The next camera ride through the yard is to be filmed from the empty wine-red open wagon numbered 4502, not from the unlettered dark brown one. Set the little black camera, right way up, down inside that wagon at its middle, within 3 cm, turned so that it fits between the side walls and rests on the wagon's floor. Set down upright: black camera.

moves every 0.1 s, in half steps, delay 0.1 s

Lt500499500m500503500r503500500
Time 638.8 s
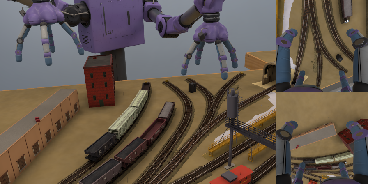C521 R416549497500600500598500522195t500390679i609500679m500609679r391500679 L567577513500600500402500478195t500610679i610500679m500390679r390500679

Lt500496501m500508502r508500502
Lt500478507m500514504r514500504
Lt500478506m500514504r514500504
Lt500478505m500514503r514500503
Lt500478503m500514502r514500502
Lt500478502m500514502r514500502
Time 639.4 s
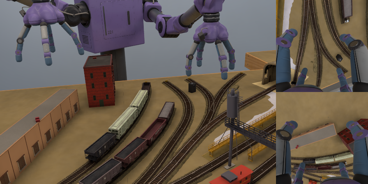C521 R416549497500600500598500522195t500390679i609500679m500609679r391500679 L567577513500600500402500478155t500583686i610500679m500409683r409500683

Lt500478501m500514502r514500502
Lt500478499m500514501r514500501
Lt500478497m500514500r514500500
Lt500484497m500514500r514500500
Lt500488496m500514499r514500499
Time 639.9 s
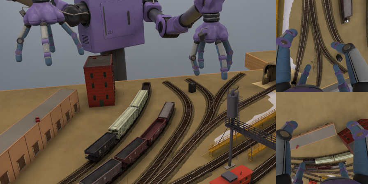C521 R416549497500600500598500522195t500390679i609500679m500609679r391500679 L567577513500600500402500478097t500547685i610500679m500430685r430500685

Lt500491496m500514499r514500499
Lt500491495m500514498r514500498
R502500494501500498500t500507500i493500500m500493500r507500500 L503500500t500495497m500508499r508500499
R512500476504500490500t500512500i488500500m500488500r512500500 L513502503496504505500t500497498m500508499r508500499
R525498450506500481500t500511500i489500500m500489500r511500500 L526506507492508512500m500508498r508500498
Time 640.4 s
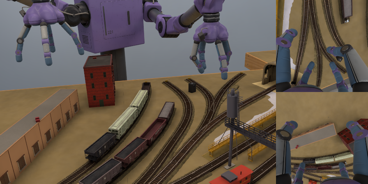C521 R417549496501600501598499522190t500395679i605500679m500605679r395500679 L567577513500600500402500478065t500533679i610500679m500449683r449500683

R541494419505504470500t500508499i489500499m500489499r510500499 L539510513488514516500m500507498r507500498
R555494394500508463500t500505500i489500500m500489500r511500500 L545508515483518517500m500507498r507500498
R558496384494510458500t500505500i489500500m500489500r511500500 L535508517481520513500m500507498r507500498
R557502385491512455500t500506500i488500500m500488500r512500500 L521510518479524509500m500506499r507500498
R551510396490514454500t500508500i489500500m500489500r511500500 L507512519480526504500m500506499r507500498
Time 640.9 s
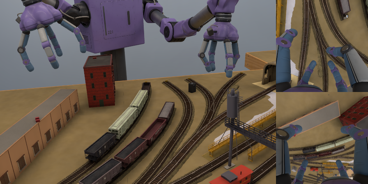C521 R431548472531595502594469517159t500408679i587500679m500587679r413500679 L576579516487598487401486495053t500533679i610500679m500460681r460500680

R546516407490514454500t500508500i488500500m500488500r511500500 L499514520482524503500m500505499r507500498
R541522422490514454500t500509500i488500500m500488500r512500500 L494514522480524504500m500506499r507500498
R537526436490512454500t500509500i488500500m500488500r512500500 L494512522479524506500r507500497
R532524448487512454500t500509500i488500500m500488500r512500500 L495510524479524506500r507500497
R525522458487514454500t500509500i488500500m500488500r512500500 L495508527480526504500r507500497
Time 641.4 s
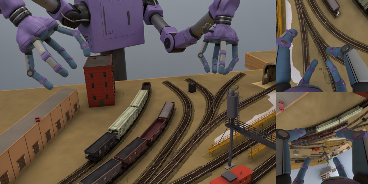C521 R444553451566575491575435511127t500422679i569500679m500569679r431500679 L575582521479594472403485520046t500533679i610500679m500467679r470500677

R520520467485516456500t500509500i488500500m500488500r512500500 L489510531480526504500r507500497
R517518475483518456500t500511500i488500500m500488500r512500500 L487510531482526503500r507500497
R511518481483522459500t500512500i488500500m500488500r512500500 L485510532482526503500r507500497
R506516484483526462500t500512500i488500500m500487500r512500500 L487508534480526504500r507500497
R503514487483528464500t500512500i488500500m500488500r513500500 L489508538482526506500r506500496
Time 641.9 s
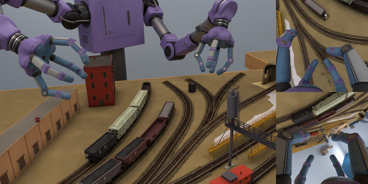C521 R449556442585543471548413512093t500438679i551500679m500551679r449500679 L571583529469587461412489545045t500533679i610500679m500468679r480500673

R499514492485530468500t500512500i494500500m500494500r506500500 L487508536482526506500r506500496
R498516493489532472500t500512500i495500500m500495500r506500500 L486508535483524504500r506500496
R498514496491530477500t500512500 L485510532485520503500r506500496
R501516498493528481500t500502499i493500498m500493498r507500498 L488512529487518502500r506500496
R505512497496526483500t500503500i499500500m500499500r501500500 L488514526490518502500r506500496
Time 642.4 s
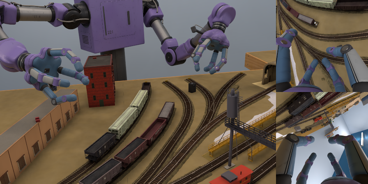C521 R449559439581518445529405511063t500457679i541500679m500540679r460500679 L567585538459579455423497564045t500533679i610500679m500468679r489500667

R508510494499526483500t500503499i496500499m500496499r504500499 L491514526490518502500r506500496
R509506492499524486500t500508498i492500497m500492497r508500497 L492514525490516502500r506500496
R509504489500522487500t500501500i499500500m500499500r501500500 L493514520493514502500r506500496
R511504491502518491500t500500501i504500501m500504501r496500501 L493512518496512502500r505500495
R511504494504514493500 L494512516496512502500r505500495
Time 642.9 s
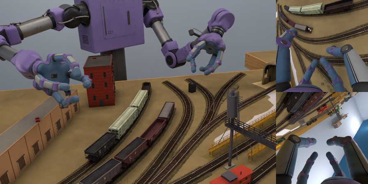C521 R450561436569508428519402507054t500461678i535500677m500534677r466500677 L564589545451575455433502575045t500533679i610500679m500468679r498500661

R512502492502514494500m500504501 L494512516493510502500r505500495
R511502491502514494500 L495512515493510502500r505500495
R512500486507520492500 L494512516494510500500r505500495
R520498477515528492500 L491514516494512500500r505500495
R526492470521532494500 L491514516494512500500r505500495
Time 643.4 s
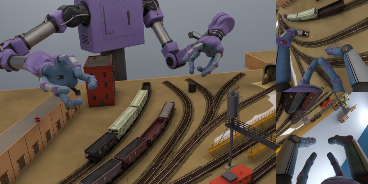C521 R453562433558509419514401499059t500460679i539500679m500539679r461500679 L562592549446572456441506580045t500533679i610500679m500468679r505500653

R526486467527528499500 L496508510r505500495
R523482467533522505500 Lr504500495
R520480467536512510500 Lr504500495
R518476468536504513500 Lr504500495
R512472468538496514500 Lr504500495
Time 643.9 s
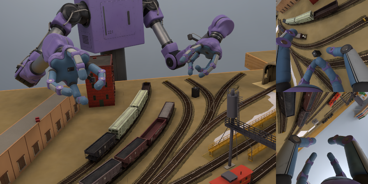C521 R458558425542534416515406470059t500461679i539500679m500539679r461500679 L562593551445571457444507583045t500533679i610500679m500468679r512500646

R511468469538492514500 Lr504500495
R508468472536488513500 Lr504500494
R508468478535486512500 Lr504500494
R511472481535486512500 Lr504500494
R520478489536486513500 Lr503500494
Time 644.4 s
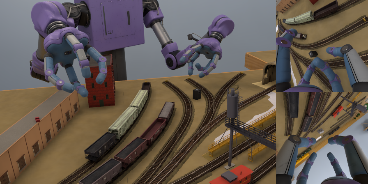C521 R461551418544563437530423444059t500461679i539500679m500539679r461500679 L561593551445571457444507583045t500533679i610500679m500468679r518500638

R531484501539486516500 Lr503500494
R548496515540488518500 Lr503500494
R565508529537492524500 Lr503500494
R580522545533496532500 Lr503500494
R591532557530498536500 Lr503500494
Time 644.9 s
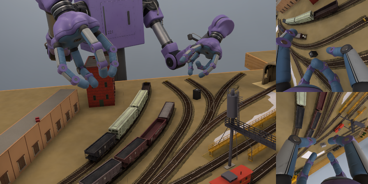C521 R473551423537587468548452426059t500461679i539500679m500539679r461500679 L561593551445571457444507583045t500533679i610500679m500468679r523500629

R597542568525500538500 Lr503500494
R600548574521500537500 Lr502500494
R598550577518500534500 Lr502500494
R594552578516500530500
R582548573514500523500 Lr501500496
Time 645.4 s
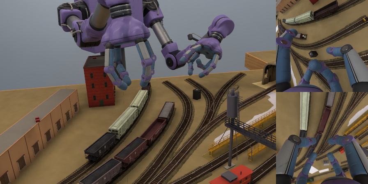C521 R500564445505599488559488420059t500461679i539500679m500539679r461500679 L562593551444571457444507583045t500533679i610500679m500468679r526500619

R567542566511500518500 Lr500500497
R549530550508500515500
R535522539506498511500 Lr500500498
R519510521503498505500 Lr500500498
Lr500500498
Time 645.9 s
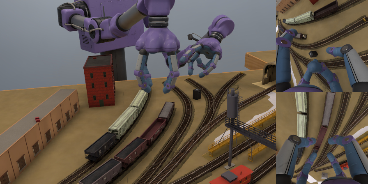C521 R511572457493600495560500420059t500461679i539500679m500539679r461500679 L562593551444571457444507583045t500533679i610500679m500468679r526500616

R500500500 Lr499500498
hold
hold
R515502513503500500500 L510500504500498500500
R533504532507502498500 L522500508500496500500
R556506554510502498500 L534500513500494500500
